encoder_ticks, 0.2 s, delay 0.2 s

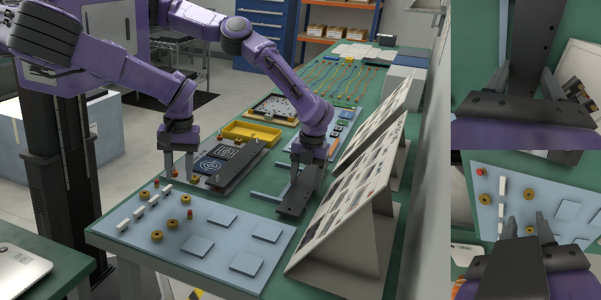R joints 101 32 57 119 -75 -73 -7, 381 -88 105, 1 0 -100, 92 39 0, 38. L joints 82 10 57 40 -47 -73 -43, 638 163 27, 0 0 -100, 100 0 0, 58. Torso joints 821. Base. Camera 846 -834 597, -38 82 -44, 90 44 4
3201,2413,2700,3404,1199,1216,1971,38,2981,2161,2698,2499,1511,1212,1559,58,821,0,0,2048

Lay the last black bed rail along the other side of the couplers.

3200,2413,2699,3404,1198,1216,1972,38,3067,2236,2699,2660,1495,1196,1568,47,822,0,0,2048
